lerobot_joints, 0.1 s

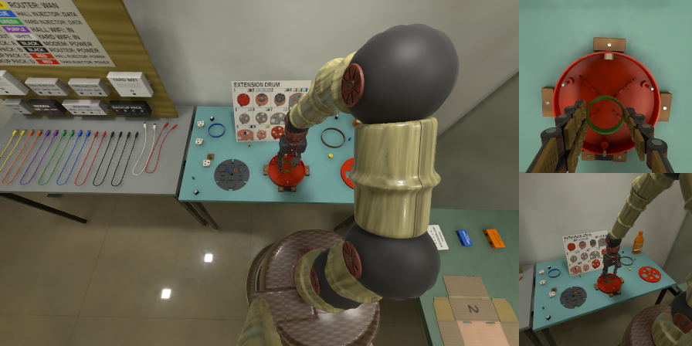R joints -4 7 32 112 0 29 4, 472 31 69, 1 0 -100, -1 -100 0, 50. Torso joints 73. Base. Camera 39 187 856, 45 -4 -89, -8 -100 0
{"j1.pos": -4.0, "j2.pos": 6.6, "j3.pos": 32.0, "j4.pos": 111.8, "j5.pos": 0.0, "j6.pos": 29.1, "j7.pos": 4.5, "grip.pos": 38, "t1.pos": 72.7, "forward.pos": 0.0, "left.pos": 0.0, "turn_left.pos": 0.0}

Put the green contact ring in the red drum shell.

{"j1.pos": -3.5, "j2.pos": 7.9, "j3.pos": 32.4, "j4.pos": 111.1, "j5.pos": 1.0, "j6.pos": 28.5, "j7.pos": 3.2, "grip.pos": 34, "t1.pos": 72.7, "forward.pos": 0.0, "left.pos": 0.0, "turn_left.pos": 0.0}
